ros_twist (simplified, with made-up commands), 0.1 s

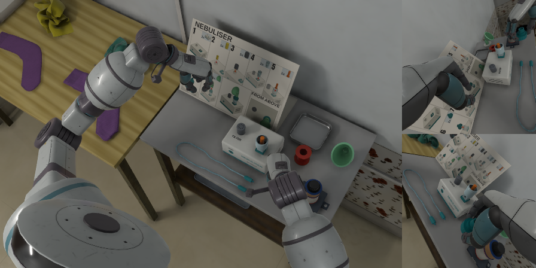R 610 33 906, 0 0 -100, 72 69 0, 38, tips 22 30 153, 30 88 154, 5 89 154. L 636 410 1007, 0 -1 -100, -82 57 0, 5, tips 21 -40 153, 24 -76 155, 9 -54 93. Base. Camera 170 -289 2220, 26 41 -88, 74 -66 -9

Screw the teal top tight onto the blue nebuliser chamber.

right_twist: {linear: {x: 0.001, y: -0.002, z: 0.133}, angular: {x: -0.06, y: 0.05, z: 0.68}}
right_gripper: {position: 0.023}
right_thumb: {thumb_x: 0.000, thumb_y: 0.000, thumb_z: 0.000}
right_index: {index_x: 0.000, index_y: 0.000, index_z: 0.000}
right_middle: {middle_x: 0.000, middle_y: 0.000, middle_z: 0.000}
left_twist: {linear: {x: 0.000, y: 0.000, z: 0.000}, angular: {x: 0.00, y: 0.00, z: 0.00}}
left_gripper: {position: 0.005}
left_thumb: {thumb_x: 0.000, thumb_y: 0.000, thumb_z: 0.000}
left_index: {index_x: 0.000, index_y: 0.000, index_z: 0.000}
left_middle: {middle_x: 0.000, middle_y: 0.000, middle_z: 0.000}
cmd_vel: {linear: {x: 0.000, y: 0.000}, angular: {z: 0.00}}
